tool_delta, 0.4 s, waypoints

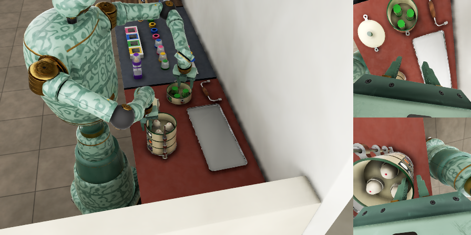R -128 1202 1117, 0 100 -1, -98 0 -20, 24. L 62 1103 1328, 6 98 20, 96 -1 -27, 54. Base. Camera 2134, 1 71 70, 100 -2 0

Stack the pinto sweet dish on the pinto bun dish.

R500500488501499500500 L505493509500500500476 B500500500
